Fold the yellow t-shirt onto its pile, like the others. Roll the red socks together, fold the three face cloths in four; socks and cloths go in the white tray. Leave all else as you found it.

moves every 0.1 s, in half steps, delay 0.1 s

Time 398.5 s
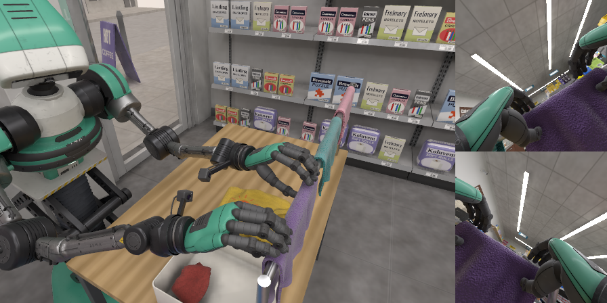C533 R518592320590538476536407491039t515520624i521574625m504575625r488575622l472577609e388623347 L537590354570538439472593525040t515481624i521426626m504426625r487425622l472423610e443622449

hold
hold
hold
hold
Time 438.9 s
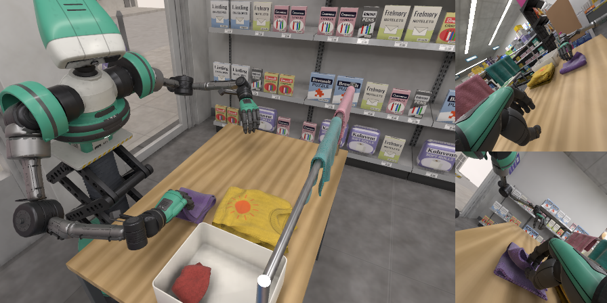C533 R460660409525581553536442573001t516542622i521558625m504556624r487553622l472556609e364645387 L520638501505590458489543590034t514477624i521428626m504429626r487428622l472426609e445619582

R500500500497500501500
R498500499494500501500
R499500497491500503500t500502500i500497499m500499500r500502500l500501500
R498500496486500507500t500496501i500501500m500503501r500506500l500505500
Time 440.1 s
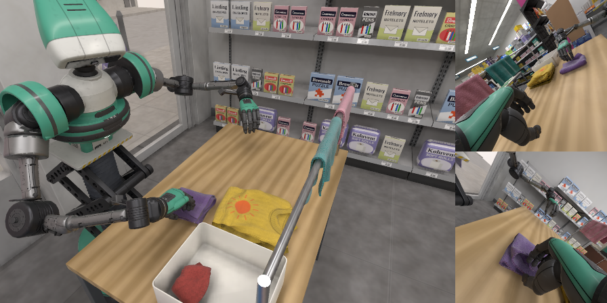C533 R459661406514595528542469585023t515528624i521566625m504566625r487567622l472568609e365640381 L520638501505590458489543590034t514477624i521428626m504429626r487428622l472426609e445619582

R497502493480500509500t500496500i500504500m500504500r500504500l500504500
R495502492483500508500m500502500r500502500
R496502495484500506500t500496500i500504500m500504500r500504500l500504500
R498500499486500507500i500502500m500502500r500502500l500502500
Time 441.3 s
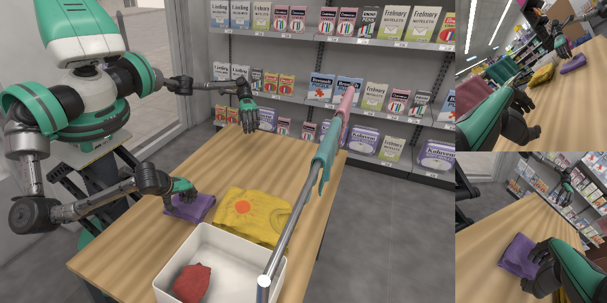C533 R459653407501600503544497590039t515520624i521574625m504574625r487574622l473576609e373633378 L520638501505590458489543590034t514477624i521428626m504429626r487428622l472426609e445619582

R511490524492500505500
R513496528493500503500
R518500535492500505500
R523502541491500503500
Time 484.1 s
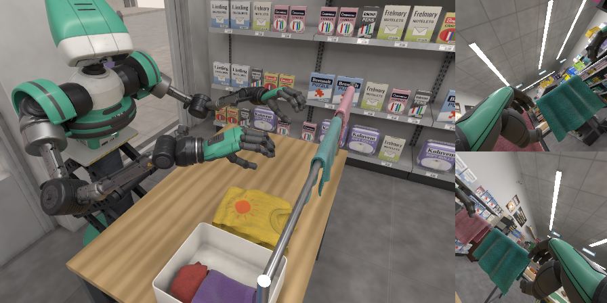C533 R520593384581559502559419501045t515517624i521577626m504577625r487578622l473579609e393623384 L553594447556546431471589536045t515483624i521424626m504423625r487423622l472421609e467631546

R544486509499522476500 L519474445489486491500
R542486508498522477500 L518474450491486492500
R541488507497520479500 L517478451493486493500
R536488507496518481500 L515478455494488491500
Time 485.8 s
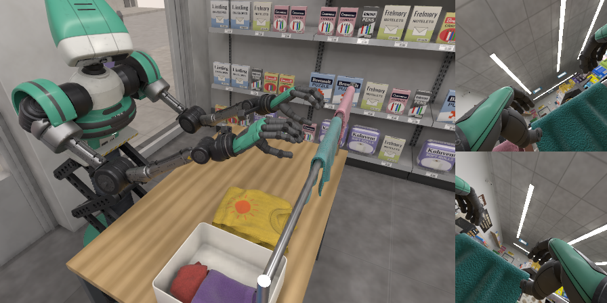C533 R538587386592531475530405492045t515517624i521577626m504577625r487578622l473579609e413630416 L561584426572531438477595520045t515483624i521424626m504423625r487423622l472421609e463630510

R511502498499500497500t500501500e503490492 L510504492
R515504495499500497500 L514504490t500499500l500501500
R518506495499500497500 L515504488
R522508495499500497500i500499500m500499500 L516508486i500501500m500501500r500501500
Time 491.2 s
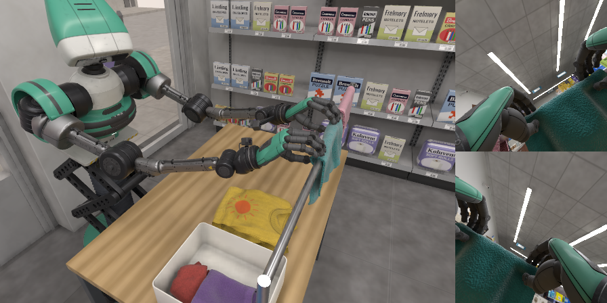C533 R552592383594524475523403494019t515530624i521564625m504565625r487565621l473565610e421615415 L571589417572531438477595520017t516467623i521436624m504435625r487436622l472436610e470616506

Rt501512497i500493498m500497499l500496500
Rr500495500
R501500498m500497499r500497499 L503500499
Rr501496499
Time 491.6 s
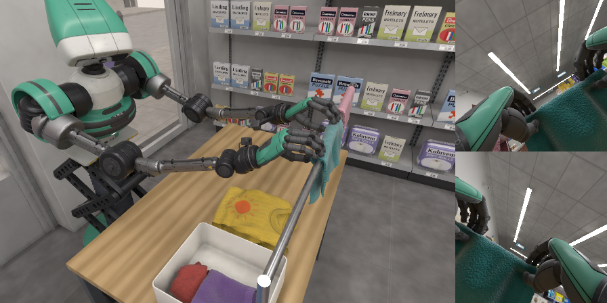C533 R552592383594524475523403494016t515532624i521562625m504564625r487562623l473561610e421616415 L571588417572531438477595520016t516467623i521436624m504435625r488437622l472437610e470616506

Rm500497499l500499500
hold
hold
hold
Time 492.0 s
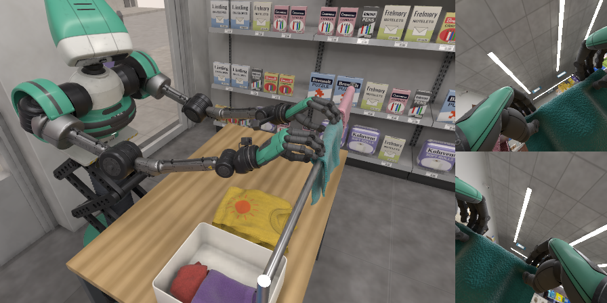C533 R552592383594524475523403494016t516532624i521562625m504564625r488562622l473560610e421616415 L571588417572531438477595520016t516467623i521436624m504435625r488437622l472437610e470616506

hold
Ri500495499
hold
Rt500511497
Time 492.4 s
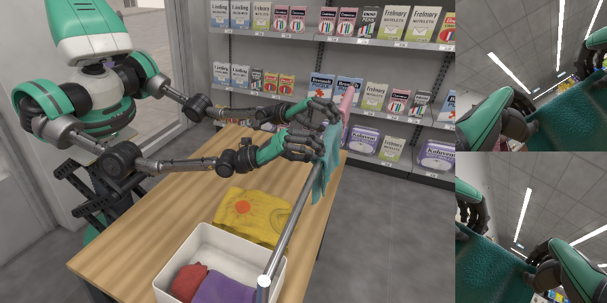C533 R552592383594524475523403494016t516532624i521561625m504564625r488562622l473560610e421616415 L571588417572531438477595520016t516467623i521436624m504435625r488437622l472437610e470616506

Ri499494498m500497499
hold
hold
hold
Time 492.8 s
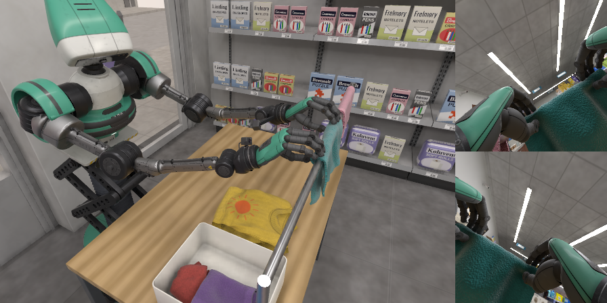C533 R552592383594524475523403494015t516532624i521561625m504563625r488562622l473560610e421616415 L571588417572531438477595520016t516467623i521436624m504435625r488437622l472437610e470616506

hold
hold
hold
hold
hold
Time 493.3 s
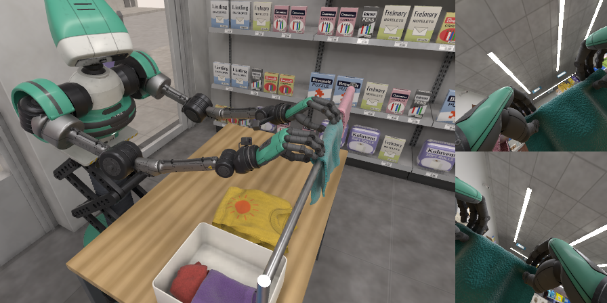C533 R552592383594524475523403494015t516532624i520561625m504563625r488562622l473560610e421616415 L571588417572531438477595520016t516467623i521436624m504435625r488437622l472437610e470616506

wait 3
R501500498 L500498500
R500498500 L500496500
R498496499 L500494500t500493498
R497496501e497502493 L500494500i499503500m500502500r500502499
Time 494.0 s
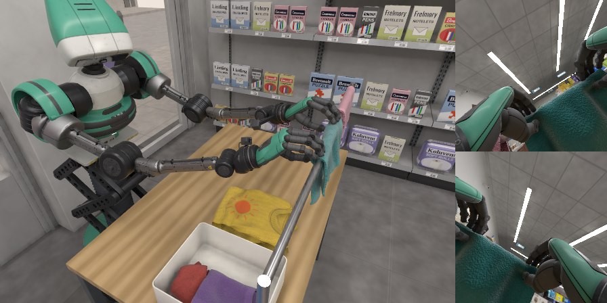C533 R552591383594524475523403494015t515531624i520561625m504563625r488562622l473560610e421616415 L571588417572531438476595520016t516467623i521437624m504435625r488437622l472437610e470616506

R497496501e495502492 L497494501
R496496502r500497499e496502495 L496494502t500492498
R496496502e498504499 Lt500491498i500503499r500502500l500501500
R496496502m500498500l500499500e498504499 L497496501m500501499r500502500
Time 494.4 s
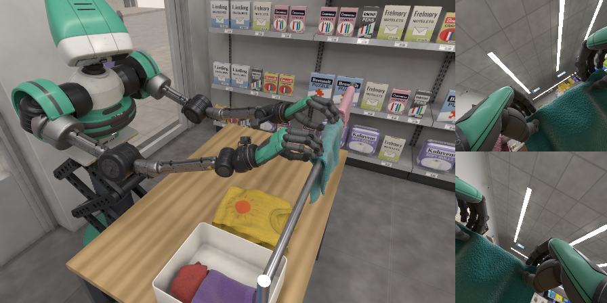C533 R551591383594524475524403494012t516533624i520558624m504562624r488560622l473560610e420617414 L571588418572531438476595520013t516466623i520439624m504437625r488439622l472437610e469617506

Rt501510497e498504499 L497496501
R497496501 L496496502i500502500m500501500r500502500l500501500
R496496502m500499500
Rt500508498 L497496501t500495499m500501500
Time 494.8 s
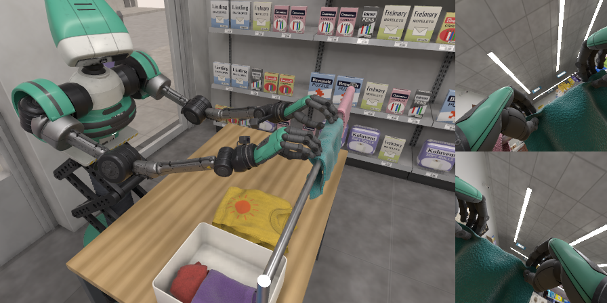C533 R551591384594524475524403494008t516536623i520557624m504560624r488559622l473559609e419618414 L570587418572531438476595520008t516462622i521440624m504438624r488440622l472439610e469618506

R498498503t500508498 L496496502t500495499i500503500m500502500r500502500l500501500
R496498502i500497500m500499500r500499500l500499500
Re496502495 L496498502t500495499i500503499m500502500l500502500
R497500501t500506498 Lt500495499i500504499m500502500r500502500l500502500
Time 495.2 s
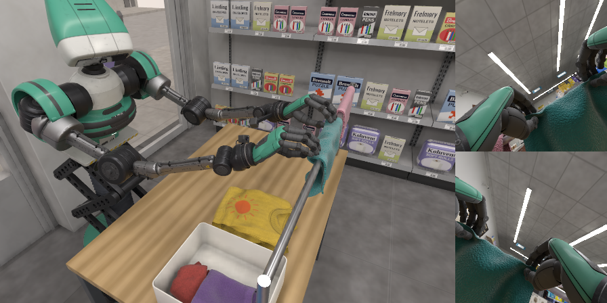C533 R550590384594524475523403494005t516539623i520558624m504560625r488558621l473558610e419619414 L570587418572531438477595520006t516461622i521441625m504439625r488442622l472440610e469619507

R497500501t500507498i500496499m500498499r500499500l500499500 L496498502
R496500502 Lt500495498m500502499l500502500
L496498502t500494498i500505498m500503499r500502499
R496498502i500495499r500499500l500499500 L496498502
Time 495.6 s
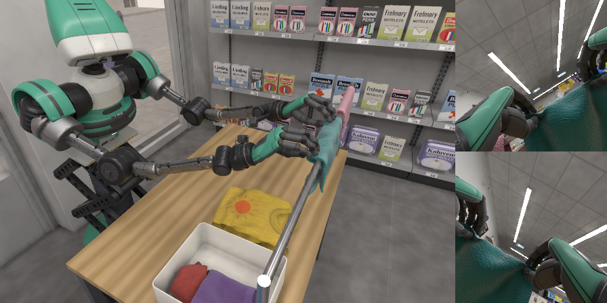C533 R549590384594524475523403494004t516539623i520557625m504559624r488557621l473557609e419620414 L569587419572531438477595520005t516460623i521441625m504440625r488443622l472442610e468619507

R496498502m500498500 L494498501
R495498504e497504498 Li500504499r500501500
R496498502t500507498m500497500r500499500l500499500e496504495 L496498502
R496498502t500508497i500495498e497504498 L496498502
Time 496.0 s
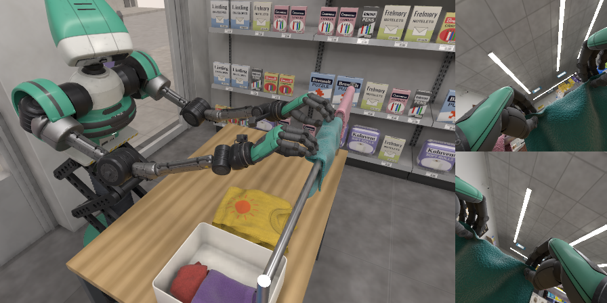C533 R549590385594524475523403494004t516539623i521557625m504559625r488556621l473556609e418621414 L568586419572531438477595520004t516460623i521441625m504441625r488445622l472443610e468620507

R496498502e497506501 L496498502
R496496502r500499500l500499500e497504501 L496496502
R496498502e497504501 L496498502
R496498502e497504501 L496498502
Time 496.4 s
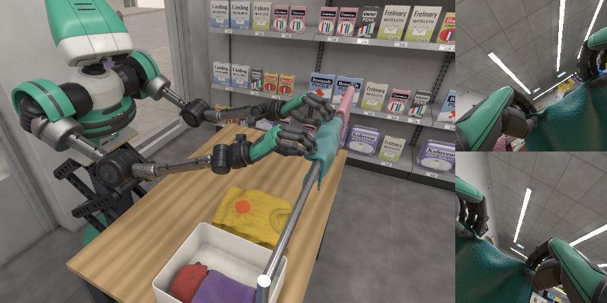C533 R548590385594524475523403494003t516539623i521557625m504558625r488555621l473555610e418621413 L568586419572531438477595520004t516460623i521441625m504441625r488445622l472443610e467621507

Rr500499500e499504502
L497498501
hold
Rr500499500
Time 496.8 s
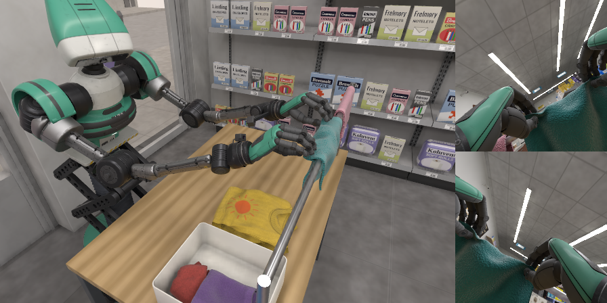C533 R548590385594524475523403494003t516539623i521557625m504558625r488554621l473555610e417622414 L567586419572531438477595520004t516460623i521441625m504441625r488445622l472443610e467622507

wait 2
Rr500499500
hold
R497498501 L499498502
R494498501r500499500 L496498502
R492496505501500503500 L492496505
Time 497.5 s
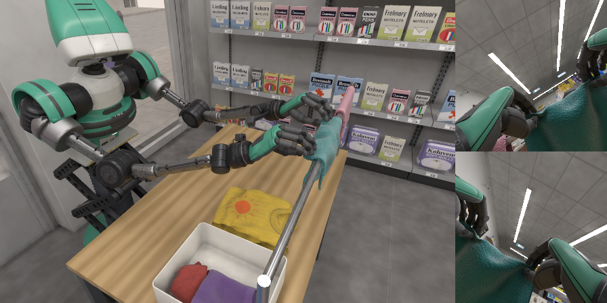C533 R548590385594524475523403494003t516539623i521557625m504558625r488553621l473555610e417622414 L567586419572531438477595520004t516460623i521441625m504441625r488445622l472443610e467622507

R490496508 L488496507
R486492510501500503500 L485494509502500501500
R481492511501500503500 L479494510
R478492512502500504500 L476492511501500503500
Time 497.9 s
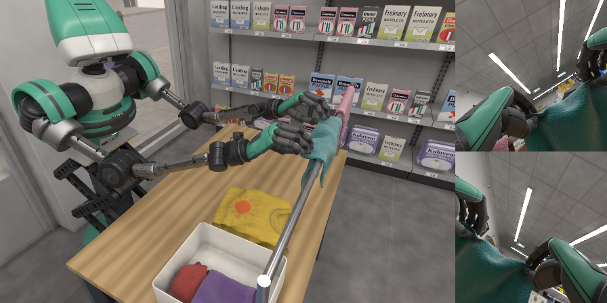C533 R546589387593526475525403493003t516539623i521557625m504558625r488552621l473555610e417625417 L565586421572531438476595521004t516460623i521441625m504441625r488445622l472443610e466624507

R475492513501500506500 L474494514502500504500
R472492513501500506500 L471490515
R470492514501500506500 L470490517503500502500
R470490517501500506500e495516537 L470492517
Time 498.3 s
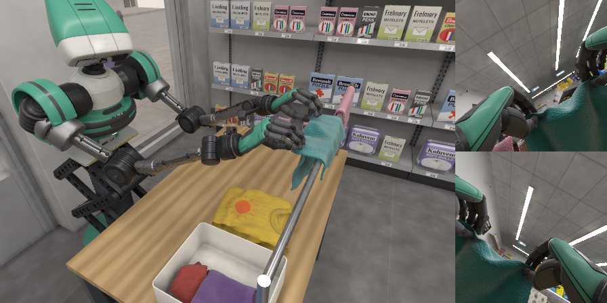C533 R541588389592529475528404493003t516539623i521557625m504558625r488552621l473555610e417629426 L560584423571533438475594522004t516460623i521441625m504441625r488445622l472443610e462629507

R469490515503500507500e492514531 L468492517502500504500
R469492515502500508500e491514525 L466492516502500504500
R469492515502500508500e490516520 L465490518502500504500e487520509
R468492517502500508500e489516514 L466494519503500502500e494518520
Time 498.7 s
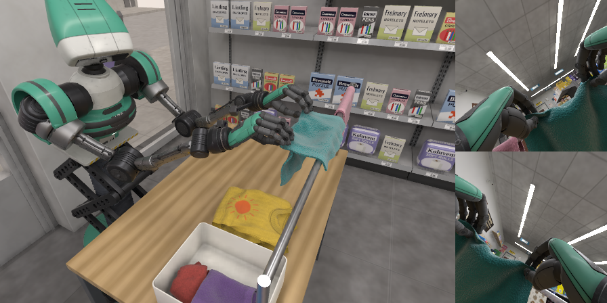C533 R535586392591534476532406491003t516539623i521557625m504558625r488552621l473555610e415632432 L554583426570536439473593523004t516460623i521442625m504441625r488445622l472443610e458634507

R468492517503500507500e486516510 L468496517505500503500e498516525
R469492515501500506500e487516506 L469494515502500504500e502512527
R471498515501500506500e486516500 L469494515502500504500e505510529
R471498515502500508500e485516493 L470498514504500505500e505508532
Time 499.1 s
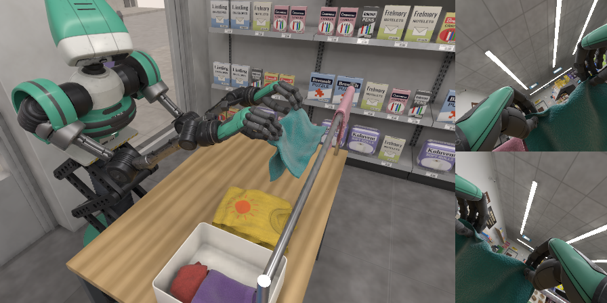C533 R528585395589538476537408490003t516539623i521557625m504558625r488552621l473555610e413636435 L547582430570539440471592526004t516460623i521442625m504441625r488445622l472443610e457637512

R471500515502500508500e485516490 L470500514e505506532
R471502512502500508500e483518486 L470504514504500505500e507506533
R471506512502500508500e482518484 L471506512504502505500l500501500e508504536
R470510514502500508500e479518481 L471510512506502506500e509502537
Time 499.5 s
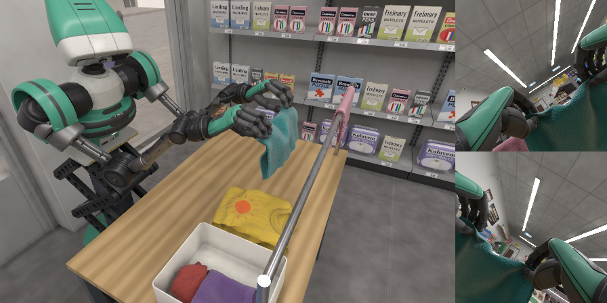C533 R522585398587543476542410489003t516539623i521557625m504558625r488552621l473555610e409639433 L541582433569542441468591528004t516460623i521442625m504441625r488445622l472443610e458639518

R470512514502500508500e476520478 L470512514506500506500e504504531
R470516514502498508500e476520475 L466514512507500507500
R468516513503498509500e474518474 L466516512506500509500
R467520510503500509500e472518473 L467520510506500509500i500504499
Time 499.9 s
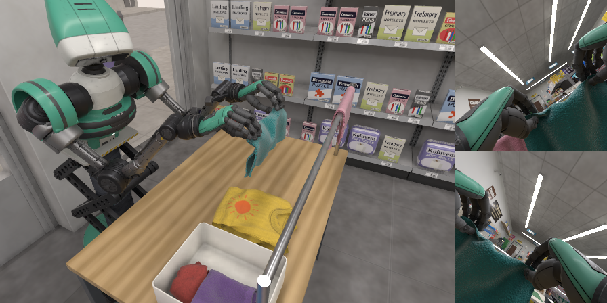C533 R516588401584549477547413487003t516539623i521557625m504558625r488552621l473555610e405643429 L535585436567548443464588531004t516460623i521442625m504441625r488445622l472444610e459640524

R467520510502500508500e470516469 L467520510507500507500
R468524513502500508500e470516466 L466522512507500507500
R466522512503500509500e470512466 L466520512507500507500t500493498i499504499
R467524510502500511500e468510465 L467524510506500509500r500501500
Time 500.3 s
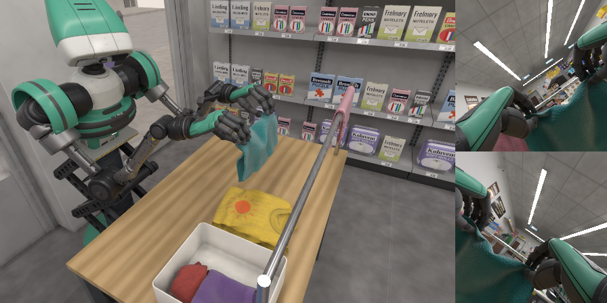C533 R510593403581554478552416486003t516539623i521557625m504558625r488552621l473555610e399647423 L528590438564554445460584535004t516461623i521442625m504441625r488445622l472444610e456643527

R467524510501500510500e469508463 L467524510505500508500
R467524510502500508500e467508462 L467524510506500506500i500505499m500502500
R469524511502498508500e467508462 L467524510506500506500
R469524511502498508500e466504461 L467522510506500506500m500503499r500501500
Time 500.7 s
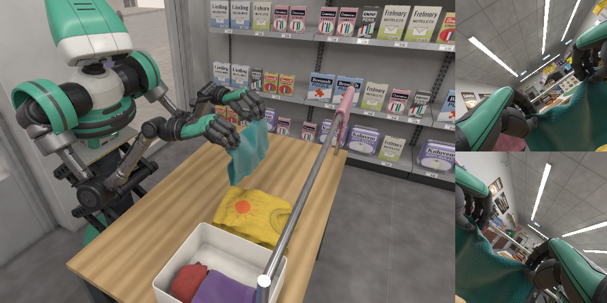C533 R503598405578559478557419484003t516539623i521557625m504558625r488552621l473555610e392649416 L521595440561559447455581539004t516461623i521442625m504441625r488446622l472444610e453646529

R465526511502500508500e463502462 L466526512506502506500t500491497i500505498l501501500
R462530511503500507500e459506471 L464528512506502506500
R461534513502498508500 L461534513506502506500r500501500
R461536513502498508500 L459536512506500506500
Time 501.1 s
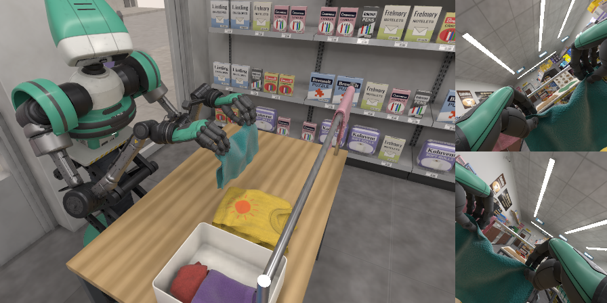C533 R496604407575563479561423483003t516539623i521556625m504558625r488552621l473555610e384650409 L514601442558563449452577542004t516461623i521443625m504442625r488446622l473444610e449649532

R461536513502498508500 L459536512506500506500
R465536511503498507500 L463532509506502506500
R469532508503498507500 L469530508504502505500
R477524506 L476524508502502504500
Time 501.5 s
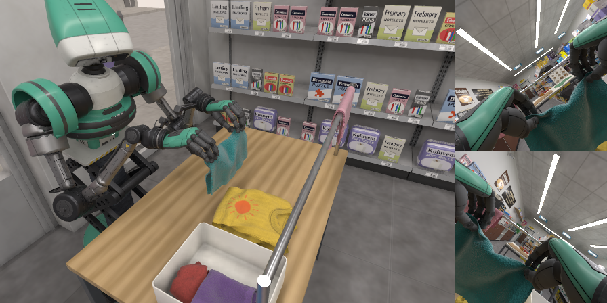C533 R488611410571567481565426483003t516539623i521556625m504558625r488552621l473555610e376653410 L506608445555568451450574545004t516461623i521443625m504442625r488447622l473445610e443653536

R482516505500500504500 L482518505
R491510503 L491508503502500501500
L496504500502500501500
hold
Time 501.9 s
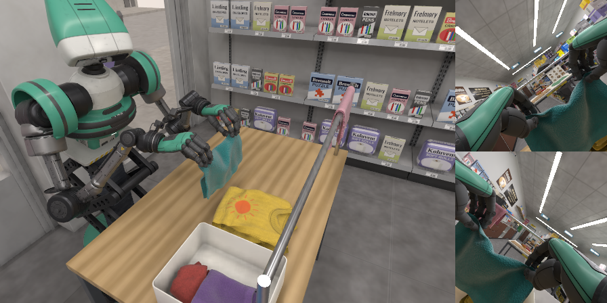C533 R484615411570569482567428483003t516539623i521556625m504558625r488552621l473555610e371655410 L502612446554569452449572546004t516461623i521443625m504442625r488447622l473445610e439655538

R500498500 L500500500
hold
hold
hold
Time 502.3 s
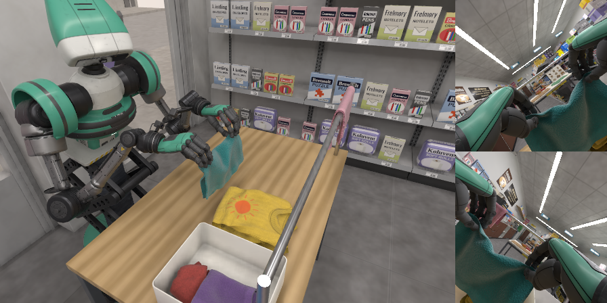C533 R484615411570570482567428483003t516539623i521556625m504558625r488552621l473555610e371655410 L502613446554569452448572547004t516461623i521443625m504442625r488447622l473445610e440655538

hold
hold
hold
hold
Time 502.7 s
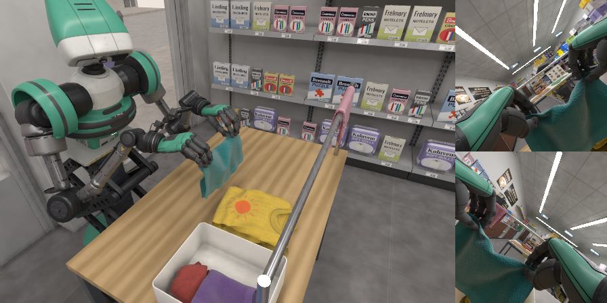C533 R484615411570570482567428483003t516539623i521556625m504558625r488552621l473555610e371655410 L502613446554569452448572547004t516461623i521443625m504442625r488447622l473445610e440655538

hold
hold
hold
hold
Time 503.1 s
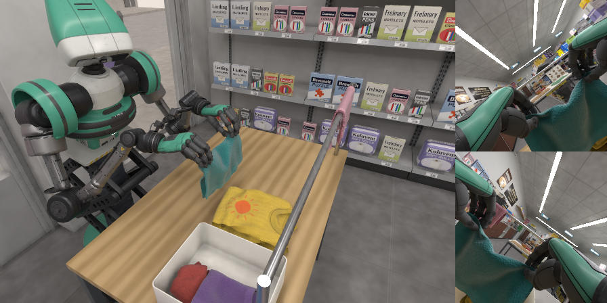C533 R484615411570570482567428483003t516539623i521556625m504558625r488552621l473555610e371655410 L502613446554569452448572547004t516461623i521443625m504442625r488447622l473445610e440655538

hold
hold
hold
hold
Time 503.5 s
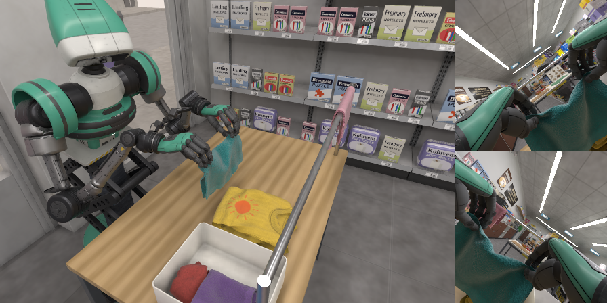C533 R484615411570570482567428483003t516539623i521556625m504558625r488552621l473555610e371655410 L502613446554569452448572547004t516461623i521443625m504442625r488447622l473445610e440655538

hold
hold
hold
hold
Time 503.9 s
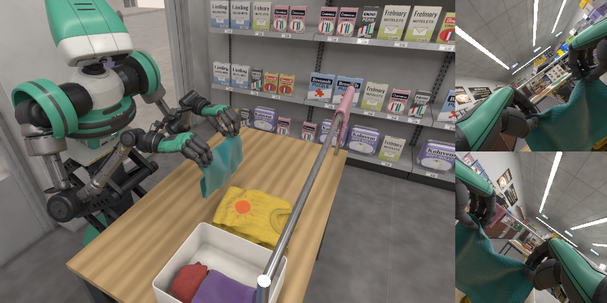C533 R484615411570570482567428483003t516539623i521556625m504558625r488552621l473555610e371655410 L502613446554569452448572547004t516461623i521443625m504442625r488447622l473445610e440655538

hold
R500504500 L499502502
R497510501502500501500 L499508502
R496518500 L496518502502500501500
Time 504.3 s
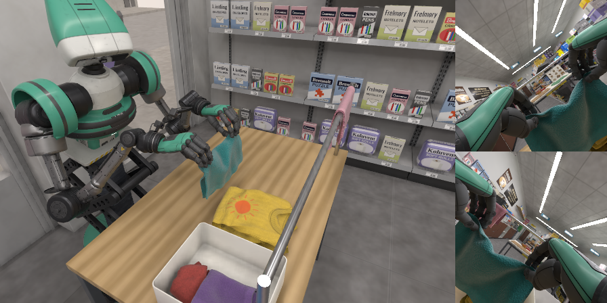C533 R484615411570570482567428483003t516539623i521556625m504558625r488552621l473555610e371655410 L502613446554569452448572547004t516461623i521443625m504442625r488447622l473445610e439655538

R494526501501498503500 L496526502
R494534501500498504500 L493534503502502504500
R493540503501498506500 L493540503502502504500
R492542502 L492542505504502505500
